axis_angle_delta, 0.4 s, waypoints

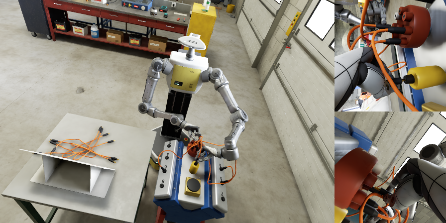R 544 174 125, 91 42 -7, -42 91 1, 0, tips 17 39 133, 17 61 135, 7 49 67, -11 46 60. L 707 175 123, 41 -62 -68, 82 57 -2, 1, tips 16 -37 134, 18 -61 136, 7 -48 68, -11 -47 60. Base. Camera 1508 -79 1200, -75 -1 -66, -13 98 14

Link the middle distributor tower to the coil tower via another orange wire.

right position: 0.1 0.0 -1.3; rotation: -0.92 0.38 -0.04 0.4; thumb: 0.4 3.3 -1.6; index: 0.7 -3.4 -1.8; middle: 0.0 0.0 0.0; ring: 0.0 -0.1 0.1
left position: -0.1 0.0 -0.2; gripper: 0.0; thumb: 0.5 -3.8 -1.8; index: 0.7 3.6 -2.0; middle: 0.0 0.0 0.0; ring: 0.0 0.0 0.0
base: 0.0 0.0 0.0
